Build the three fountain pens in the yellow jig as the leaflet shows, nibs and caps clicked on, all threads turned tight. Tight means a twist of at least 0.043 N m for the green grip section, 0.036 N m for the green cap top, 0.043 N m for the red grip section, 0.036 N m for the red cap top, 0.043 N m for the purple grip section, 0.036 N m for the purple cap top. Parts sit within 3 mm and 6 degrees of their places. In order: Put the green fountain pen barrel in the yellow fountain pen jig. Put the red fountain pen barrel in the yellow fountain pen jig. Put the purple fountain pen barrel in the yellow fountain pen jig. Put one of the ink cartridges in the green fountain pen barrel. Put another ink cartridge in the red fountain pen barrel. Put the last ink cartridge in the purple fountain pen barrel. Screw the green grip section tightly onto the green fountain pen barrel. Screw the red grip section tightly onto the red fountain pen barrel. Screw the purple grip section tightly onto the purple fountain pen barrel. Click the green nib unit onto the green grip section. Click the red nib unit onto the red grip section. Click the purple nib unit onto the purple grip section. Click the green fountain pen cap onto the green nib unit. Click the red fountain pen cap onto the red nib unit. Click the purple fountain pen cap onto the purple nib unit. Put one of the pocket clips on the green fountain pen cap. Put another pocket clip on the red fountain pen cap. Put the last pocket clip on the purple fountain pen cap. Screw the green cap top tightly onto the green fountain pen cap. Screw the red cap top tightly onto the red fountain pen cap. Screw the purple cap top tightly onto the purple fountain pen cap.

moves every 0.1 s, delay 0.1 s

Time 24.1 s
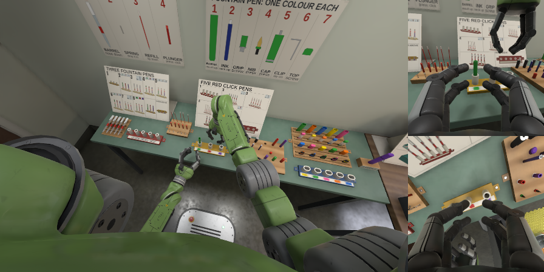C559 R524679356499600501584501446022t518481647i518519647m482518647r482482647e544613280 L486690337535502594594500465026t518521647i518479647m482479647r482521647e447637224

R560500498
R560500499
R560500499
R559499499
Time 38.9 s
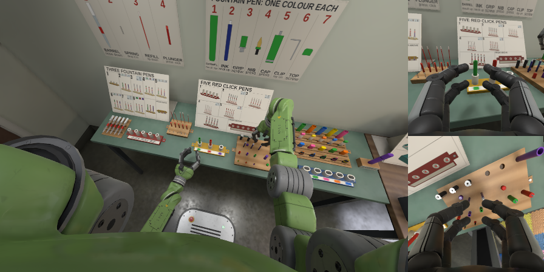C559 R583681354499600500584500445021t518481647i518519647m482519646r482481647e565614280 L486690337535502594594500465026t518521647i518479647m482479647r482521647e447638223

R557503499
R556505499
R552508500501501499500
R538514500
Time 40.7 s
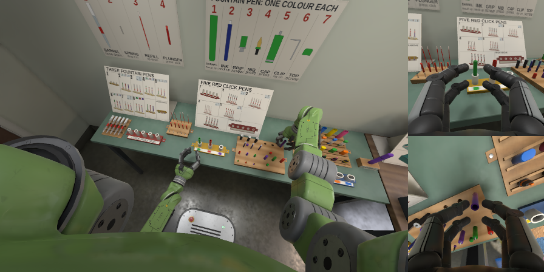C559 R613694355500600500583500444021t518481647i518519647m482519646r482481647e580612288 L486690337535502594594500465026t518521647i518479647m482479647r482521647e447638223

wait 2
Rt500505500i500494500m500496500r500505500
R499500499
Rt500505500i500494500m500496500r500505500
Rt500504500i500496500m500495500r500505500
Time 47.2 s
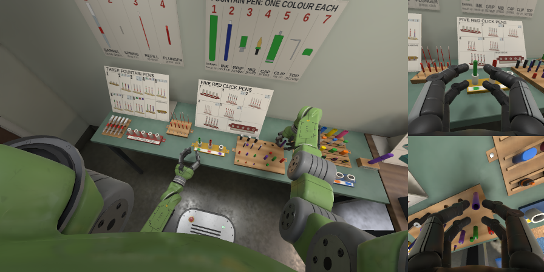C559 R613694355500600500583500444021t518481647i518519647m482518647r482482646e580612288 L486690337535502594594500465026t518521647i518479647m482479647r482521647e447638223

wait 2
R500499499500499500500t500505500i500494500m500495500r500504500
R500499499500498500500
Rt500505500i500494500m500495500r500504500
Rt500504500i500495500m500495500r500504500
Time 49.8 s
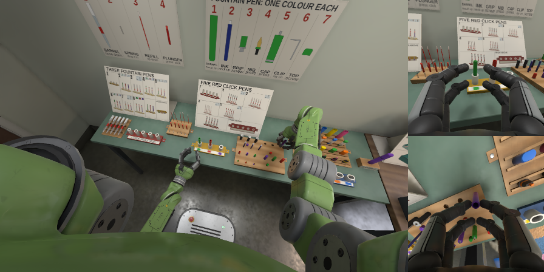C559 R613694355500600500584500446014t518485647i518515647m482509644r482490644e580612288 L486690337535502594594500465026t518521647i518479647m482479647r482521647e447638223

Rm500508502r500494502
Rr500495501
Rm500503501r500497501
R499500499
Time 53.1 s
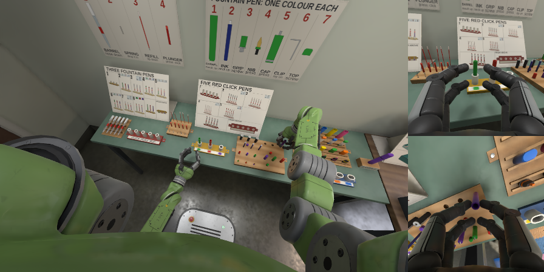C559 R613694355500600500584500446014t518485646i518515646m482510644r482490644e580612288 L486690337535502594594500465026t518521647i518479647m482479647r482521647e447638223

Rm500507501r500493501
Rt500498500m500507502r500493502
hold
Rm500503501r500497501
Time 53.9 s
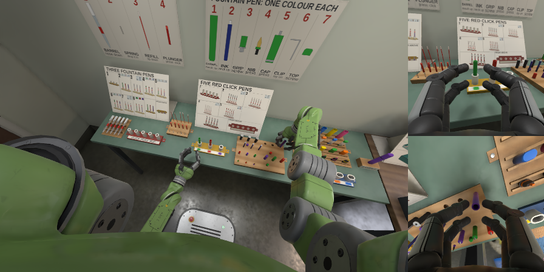C559 R613694355500600500584500446022t518481647i518519647m482519647r482481647e580612288 L486690337535502594594500465026t518521647i518479647m482479647r482521647e447638223

hold
R500499499500499500500t500505500i500495500m500495500r500505500
R500500499501498500500
Rt500505500i500495500m500495500r500505500
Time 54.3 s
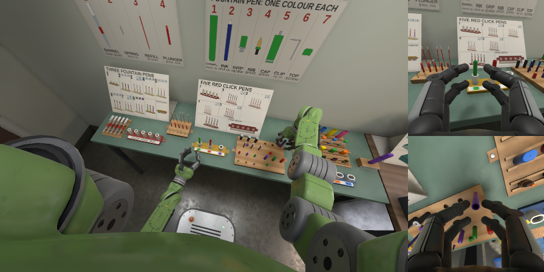C559 R613694355500600500585500447015t518485647i518516647m482515647r482485647e580612287 L486690337535502594594500465026t518521647i518479647m482479647r482521647e447638223

Rt500505500i500495500m500495500r500505500
Rt500503499i500495498m500495498r500505498
Rt500505497i500491496m500492496r500508496
Rr500506497
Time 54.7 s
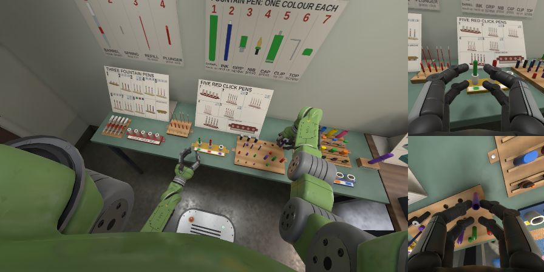C559 R613694355500600501585500447010t518487647i518513647m482510646r482490646e580612287 L486690337535502594594500465026t518521647i518479647m482479647r482521647e447638223

Rt500507497i500491497m500495498r500505498
Rt500507498
hold
R499498499m500496499r500504499
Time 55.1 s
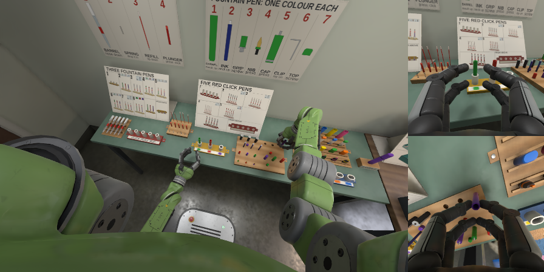C559 R613694355500600501585500447008t518488646i518513646m482507644r482493644e580612287 L486690337535502594594500465026t518521647i518479647m482479647r482521647e447638223

R499496499i500490496
R499494499
R499494499
R499494499
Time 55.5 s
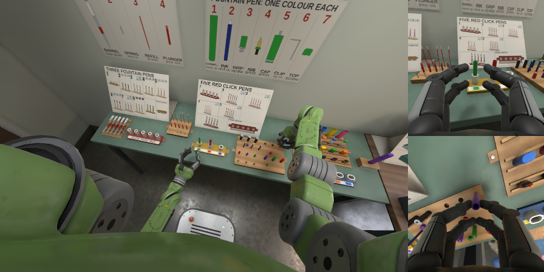C559 R613692355500600501585500447008t518488646i518512646m482506644r482494644e579612287 L486690337535502594594500465026t518521647i518479647m482479647r482521647e447638223

R500494499
hold
hold
hold
R499491500499500500500
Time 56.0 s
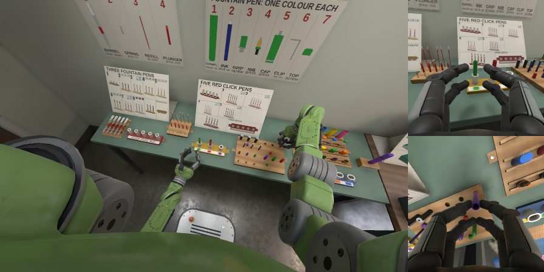C559 R613691355500600501585501447008t518488646i518512646m482506644r482494644e579612287 L486690337535502594594500465026t518521647i518479647m482479647r482521647e447638223

R499482500
R498470499
R492464498
R476464498
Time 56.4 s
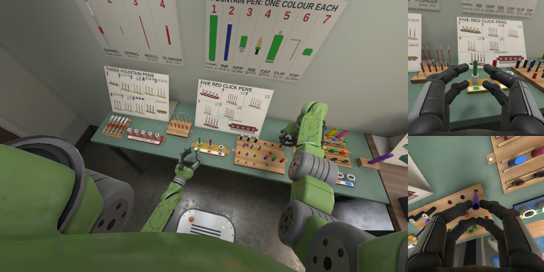C559 R613684354500600500585500447008t518488646i518512646m482506644r482494644e579610286 L486690337535502594594500465026t518521647i518479647m482479647r482521647e447638223

R459472497
R448484497
R444493497
R443497497
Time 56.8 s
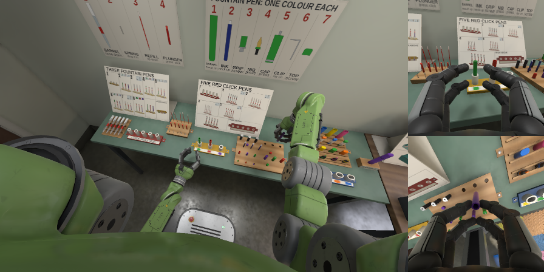C559 R598673354500600501585500447008t518488646i518512646m482506644r482494644e571609281 L486690337535502594594500465026t518521647i518479647m482479647r482521647e447638223

R443498497
R443498496
R443498496
R443498497e480501494
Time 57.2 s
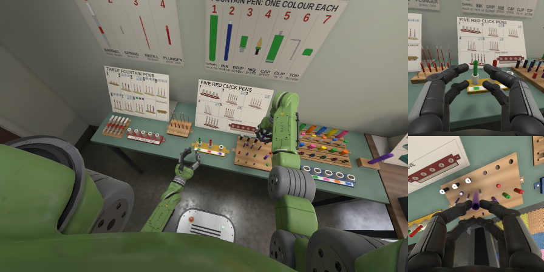C559 R571672352501600500585500447008t518488646i518512646m482506644r482494644e558613275 L486690337535502594594500465026t518521647i518479647m482479647r482521647e447638223

R443498497e480500495
R444498496e481501497
R444498497e481502498
R444499497e481501500
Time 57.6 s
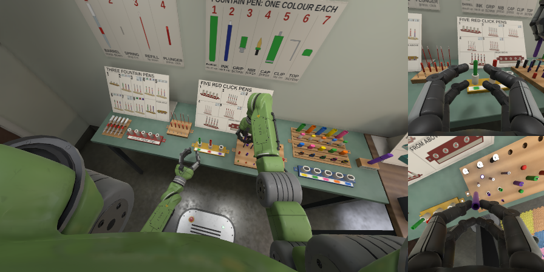C559 R547671350501600500585499447008t518488646i518512646m482506644r482494644e550614274 L486691337535502594594500465026t518521647i518479647m482479647r482521647e447638223

R447502496
R455511497
R466520497
R481523498
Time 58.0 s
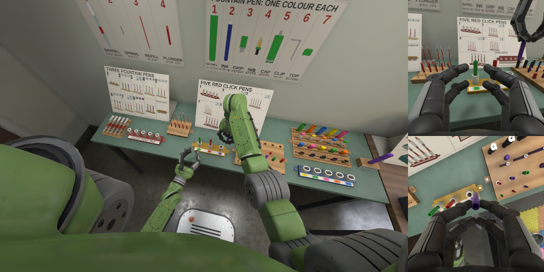C559 R526674349501600499585499447008t518488646i518512646m482506644r482494644e543615275 L486690337535502594594500465026t518521647i518479647m482479647r482521647e447638223

R494519499
R500512499
hold
R501501498
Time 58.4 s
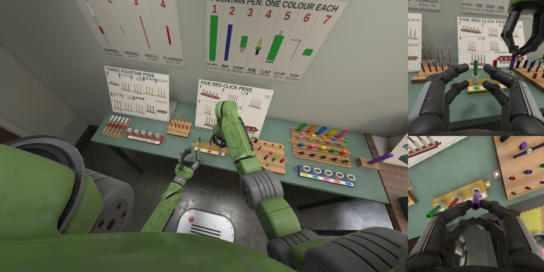C559 R523681349500600499585500447008t518488646i518512646m482506644r482494644e543617275 L486690337535502594594500465026t518521647i518479647m482479647r482521647e447638223

hold
hold
hold
hold
R501500499
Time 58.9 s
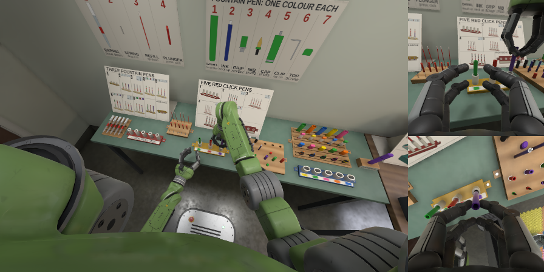C559 R523682349500600500585500447008t518488646i518512646m482506644r482494644e543618275 L486690337535502594594500465026t518521647i518479647m482479647r482521647e447638223

R502500499
hold
hold
hold
R500501499
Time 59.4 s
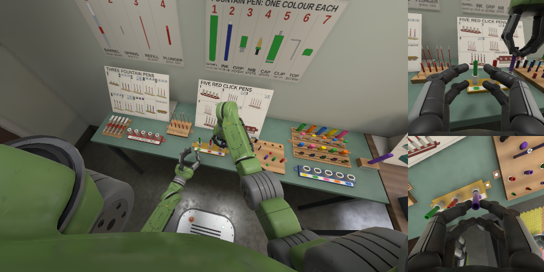C559 R523682349500600500585500447008t518488646i518512646m482506644r482494644e543618275 L486690337535502594594500465026t518521647i518479647m482479647r482521647e447638223

R500503500
R500505500
R500505499
R500504498
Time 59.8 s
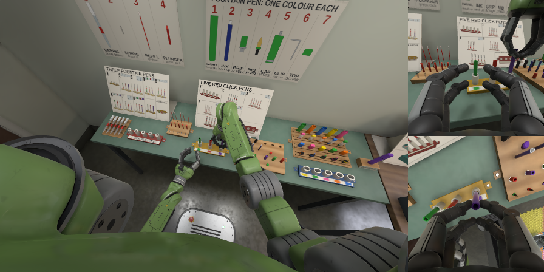C559 R523684349500600500585500447008t518488646i518512646m482506644r482494644e543618275 L486690337535502594594500465026t518521647i518479647m482479647r482521647e447638223

hold
hold
R501499499
R501500499
R501507499
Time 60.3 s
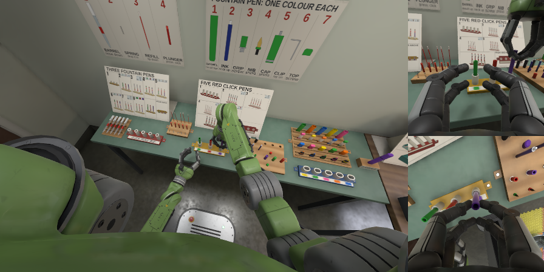C559 R523684349500600500585500447008t518488646i518512646m482506644r482494644e543619275 L486690337535502594594500465026t518521647i518479647m482479647r482521647e447638223

R500514499
R500516499
R500515499
R500509499
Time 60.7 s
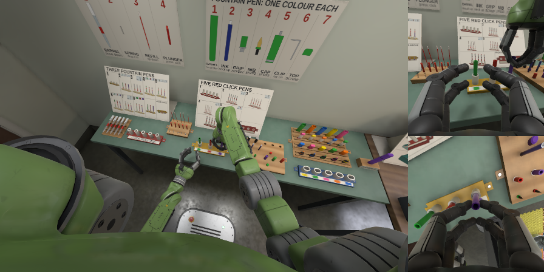C559 R523691349500600499585500447008t518488646i518512646m482506644r482494644e543621275 L486690337535502594594500465026t518521647i518479647m482479647r482521647e447638223

hold
hold
hold
R501499499501499500500t500505498i500493498m500497499r500503499
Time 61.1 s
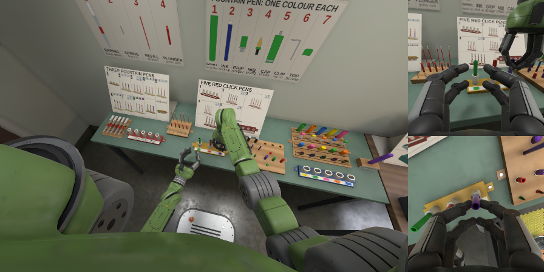C559 R523692349500600500585500447008t518488646i518512646m482506644r482494644e543621275 L486690337535502594594500465026t518521647i518479647m482479647r482521647e447638223

R501500499501498500500t500502500i500498500m500499500r500501500
Rt500499500i500501500m500501500r500499500
R500498499t500499500m500501500r500499500
R500490499t500498500i500501500m500502500r500498500
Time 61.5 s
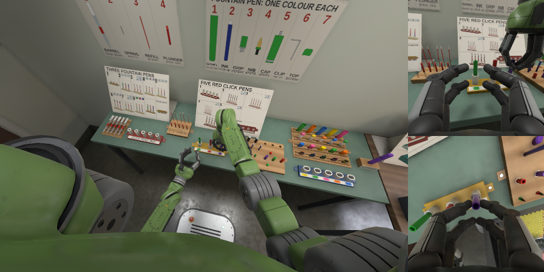C559 R523692349500600500586500449011t518486647i518514647m482508644r482492645e543621275 L486690337535502594594500465026t518521647i518479647m482479647r482521647e447638223

R502481499t500501500i500499500m500499500r500501500
R512472500t500499500i500501500m500502500r500498500
R524471501499501500500m500503500r500497500
R540486504499502500500m500504500r500496500
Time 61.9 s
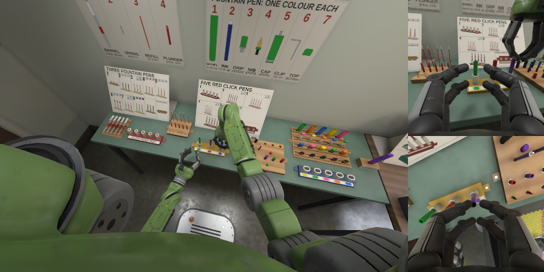C559 R527683349500600501586501449013t518486647i518514647m482509644r482491645e544619274 L486690337535502594594500465026t518521647i518479647m482479647r482521647e448638223

R553506505499502499500t500499500m500505501r500495501
R557517505500502499500i500501500m500504502r500496502
R554519505500502500500m500504502r500496502
R540521503500502500500
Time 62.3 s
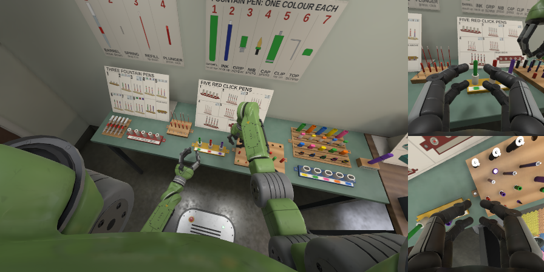C559 R551687352500600500584500446015t518485647i518516647m482514646r482486646e552619276 L486690337535502594594500465026t518521647i518479647m482479647r482521647e447638223

R525521502
R512521500501501499500
R503519499
R500512499
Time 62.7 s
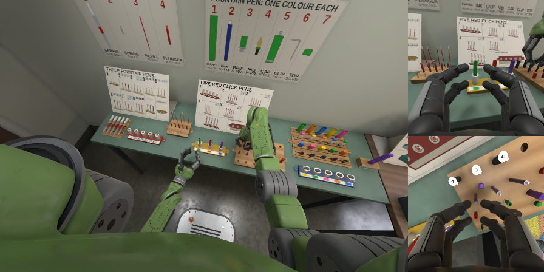C559 R557696353500600500583500444015t518485647i518516647m482515647r482485647e555622277 L486690337535502594594500465026t518521647i518479647m482479647r482521647e447638223

hold
hold
R500500499
hold
hold
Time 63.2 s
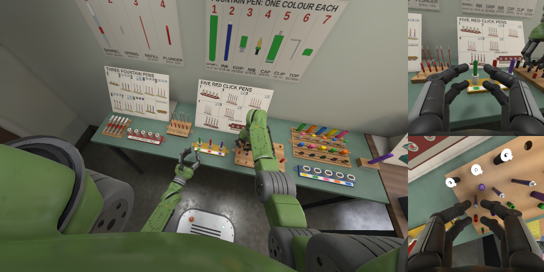C559 R557697353500600500583500444015t518485647i518516647m482515647r482485647e555622277 L486690337535502594594500465026t518521647i518479647m482479647r482521647e447638223

Rt500503500i500497500m500497500r500503500
R500500499t500505500i500495500m500495500r500505500
Rt500505500i500495500m500495500r500505500
R500500499t500503499i500496499m500496499r500504499
Rt500505498i500492497m500493497r500507497
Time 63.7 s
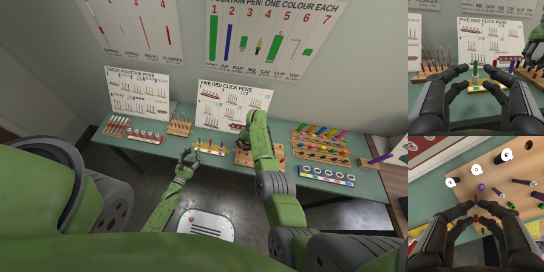C559 R557698353500600500583500444006t518489647i518511647m482511646r482489647e555622277 L486690337535502594594500465026t518521647i518479647m482479647r482521647e447638223

Rr500507497
hold
Rr500503499
R500498499
R500496499
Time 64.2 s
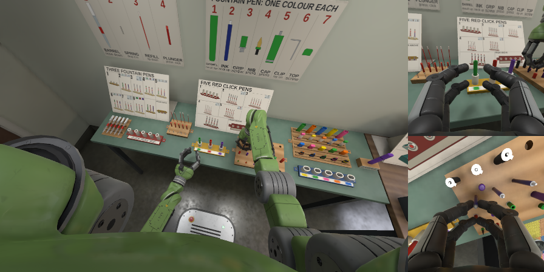C559 R557697353500600500583500444004t518490646i518510646m482507645r482494645e555622277 L486690337535502594594500465026t518521647i518479647m482479647r482521647e447638223

R500495499
R500494499
R500494499
R500494499
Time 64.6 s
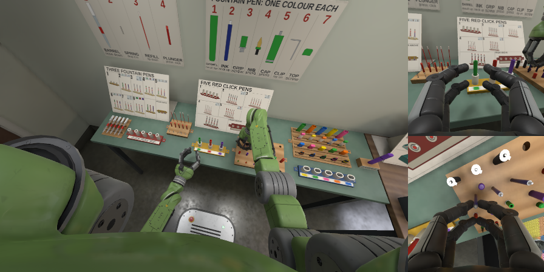C559 R557695353500600500583500444004t518490646i518510646m482507645r482494645e555622277 L486690337535502594594500465026t518521647i518479647m482479647r482521647e447638223

hold
hold
hold
R500491500
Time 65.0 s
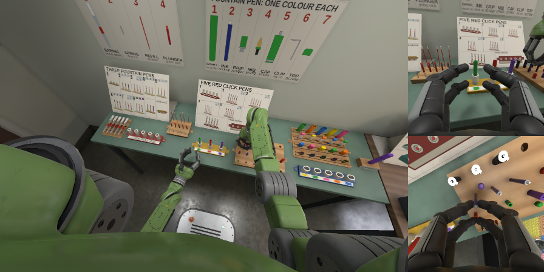C559 R557695353500600500583500444004t518490646i518510646m482507645r482494645e555621277 L486690337535502594594500465026t518521647i518479647m482479647r482521647e447638223

R498482500
R490472500
R478469499
R463471501
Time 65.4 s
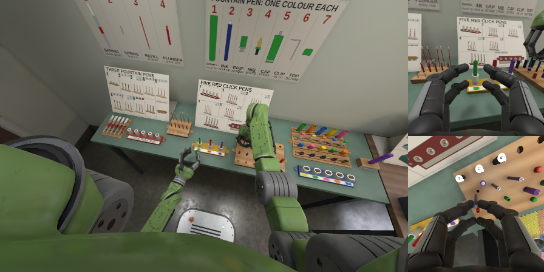C559 R554686353500600501583500444004t518490646i518510646m482507645r482494645e554620276 L486690337535502594594500465026t518521647i518479647m482479647r482521647e447638223

R451478501e482489506
R444482502e480489508
R443486502e479491509
R444487502e478493510
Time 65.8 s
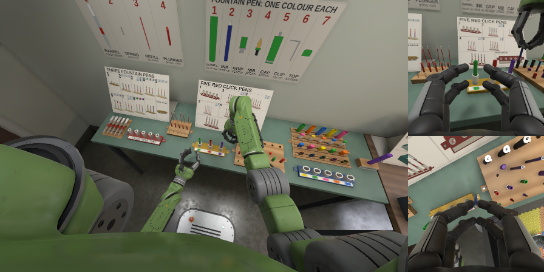C559 R534678354501600500583500444004t518490646i518510646m482507645r482494645e547616278 L486691337535502594594500465026t518521647i518479647m482479647r482521647e447638224

R444486502e477491511
R444486502
R445487501
R448490501
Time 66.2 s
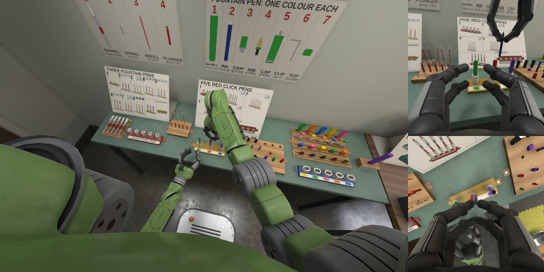C559 R509672355501600500583499444004t518490646i518510646m482507645r482494645e537612282 L486690337535502594594500465026t518521647i518479647m482479647r482521647e447638223

R454494501
R468502501
R482508500
R493508499
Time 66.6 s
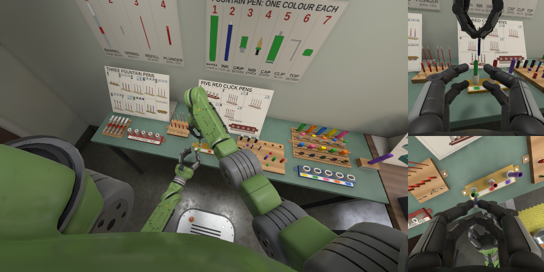C559 R493672355501600499583499444004t518490646i518510646m482507645r482494645e528608286 L486691337535502594594500465026t518521647i518479647m482479647r482521647e448638223

R499503499
R501501499
hold
hold
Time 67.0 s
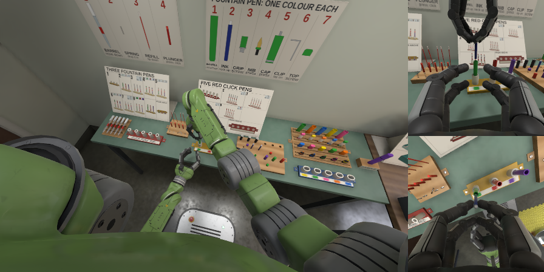C559 R491673355500600500583500444004t518490646i518510646m482507645r482494645e526608287 L486690337535502594594500465026t518521647i518479647m482479647r482521647e447638223

hold
R501501499
R501503499
R501505499
R501505499
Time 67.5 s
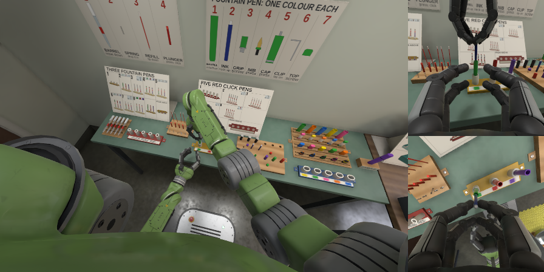C559 R491674355500600500583500444004t518490646i518510646m482507645r482494645e527609287 L486690337535502594594500465026t518521647i518479647m482479647r482521647e448638223

R501503499
hold
hold
R501506498
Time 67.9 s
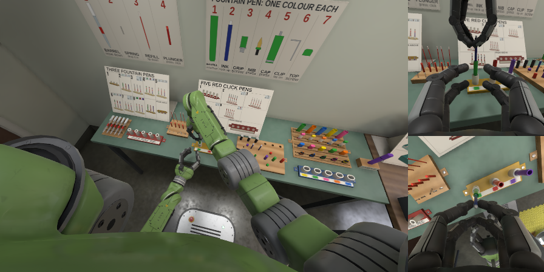C559 R491676355500600500583500444004t518490646i518510646m482507645r482494645e526609287 L486690337535502594594500465026t518521647i518479647m482479647r482521647e448638223

R501513498
R501519499
R500520499
R501519499
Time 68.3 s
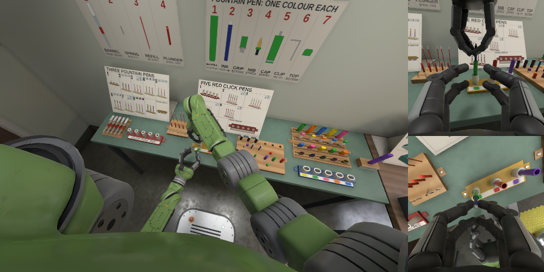C559 R491683355500600500583499444004t518490646i518510646m482507645r482494645e526611287 L486690337535502594594500465026t518521647i518479647m482479647r482521647e448638223

R501515499
R501508499
hold
hold
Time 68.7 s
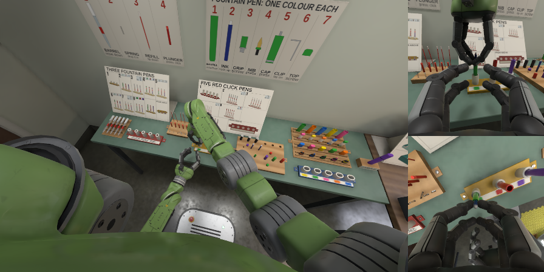C559 R491687355500600500583500444003t518490646i518510646m482507645r482494645e526613288 L486690337535502594594500465026t518521647i518479647m482479647r482521647e448638223

hold
R501500499500499500500i500496499r500502500
R501500499500498500500t500501500i500499500m500499500r500501500
Rt500499500i500501500m500501500r500499500
